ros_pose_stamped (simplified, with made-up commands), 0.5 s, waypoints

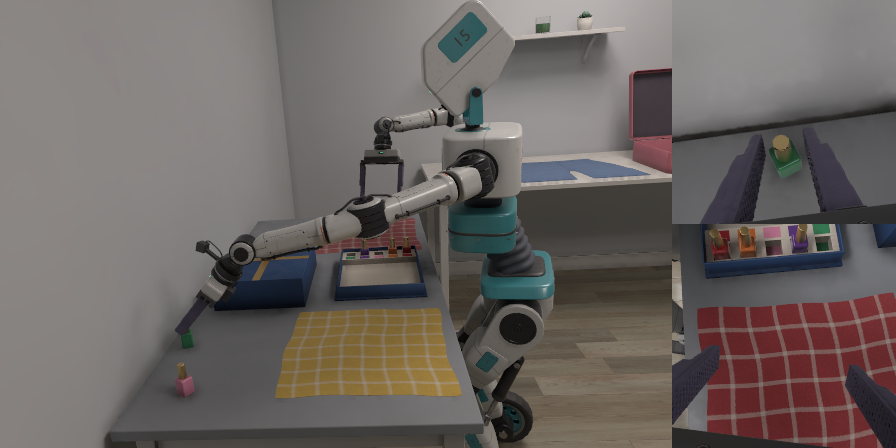R 420 -245 176, 0 39 -92, 100 0 0, 128. L 721 596 61, 66 18 -73, 26 -97 0, 40. Base. Camera -50 1553 648, 33 -90 -29, -94 -32 -8
right_pose: {position: {x: 0.4200, y: -0.2446, z: 0.1764}, orientation: {x: -0.693, y: -0.692, z: -0.141, w: 0.142}}
right_gripper: {position: 0.1280}
left_pose: {position: {x: 0.7206, y: 0.5961, z: 0.0607}, orientation: {x: -0.922, y: -0.121, z: -0.365, w: 0.048}}
left_gripper: {position: 0.0395}
base: {forward: 0.0000, left: 0.0000, turn_left: 0.000}

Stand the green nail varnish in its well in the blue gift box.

right_pose: {position: {x: 0.4197, y: -0.2447, z: 0.1764}, orientation: {x: -0.692, y: -0.694, z: -0.140, w: 0.142}}
left_pose: {position: {x: 0.7206, y: 0.5961, z: 0.0687}, orientation: {x: -0.923, y: -0.121, z: -0.362, w: 0.049}}
left_gripper: {position: 0.0085}
base: {forward: -0.0004, left: 0.0000, turn_left: 0.000}
